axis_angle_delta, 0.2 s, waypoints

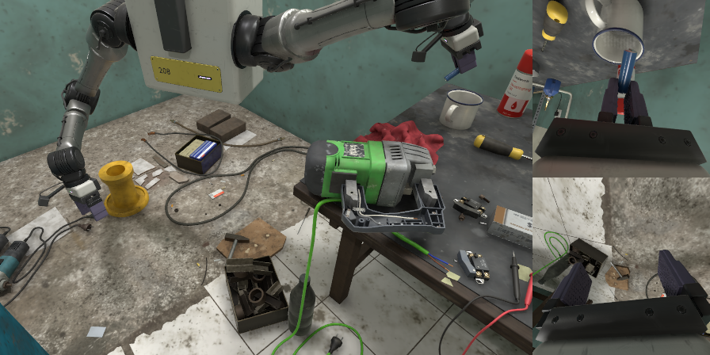R 321 -255 394, 15 31 -94, -26 -91 -34, 94. L -152 666 815, -22 49 -85, -92 -40 1, 13. Base. Camera 812 517 1153, -71 -29 -64, -37 93 0

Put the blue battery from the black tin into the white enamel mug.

right position: 0.2 0.1 0.0; rotation: -0.81 -0.58 0.07 0.1
left position: 0.1 0.0 0.0; rotation: 0.21 -0.90 -0.37 0.2; gripper: 0.9
base: -0.2 0.1 -1.3
